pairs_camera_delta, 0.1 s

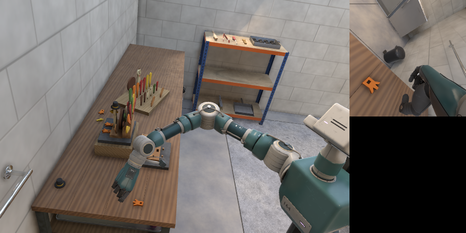R -216 315 1095, -47 68 56, -14 57 -81, 21, tips 17 21 106, 17 72 108, 6 44 74, -10 40 66, -21 39 60. Base. Camera 960, 13 -83 -54

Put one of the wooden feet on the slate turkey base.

position x=+46 y=+22 z=+28 rotation rx=-4.7 ry=+9.0 rz=-13.0 grip=+1 thumb thumb_x=+0 thumb_y=+0 thumb_z=+0 index index_x=+0 index_y=+1 index_z=+0 middle middle_x=+0 middle_y=+0 middle_z=+0 ring ring_x=+0 ring_y=+0 ring_z=+0 little little_x=+0 little_y=+0 little_z=+0 | base forward=+0 left=+0 turn_left=+0.0
